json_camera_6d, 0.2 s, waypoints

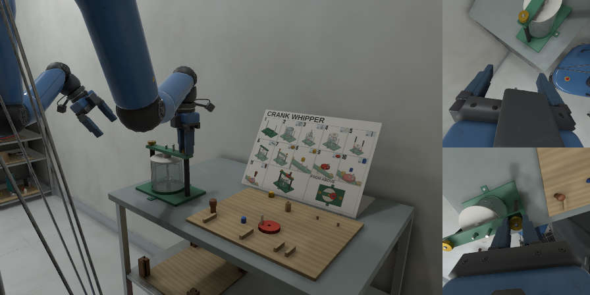R -113 6 1029, 0 96 26, 62 21 -76, 27. L -412 -79 1141, 55 73 40, -20 58 -79, 94. Base. Camera 453, 0 -96 -27
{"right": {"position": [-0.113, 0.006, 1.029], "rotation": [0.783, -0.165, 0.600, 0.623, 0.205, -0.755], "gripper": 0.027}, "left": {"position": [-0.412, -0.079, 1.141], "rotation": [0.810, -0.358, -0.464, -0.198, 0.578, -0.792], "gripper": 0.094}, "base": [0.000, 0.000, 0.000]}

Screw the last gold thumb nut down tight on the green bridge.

{"right": {"position": [-0.113, 0.007, 1.029], "rotation": [0.987, -0.042, 0.155, 0.161, 0.260, -0.952], "gripper": 0.000}, "left": {"position": [-0.412, -0.079, 1.141], "rotation": [0.810, -0.358, -0.464, -0.198, 0.578, -0.792], "gripper": 0.094}, "base": [0.000, 0.000, 0.000]}
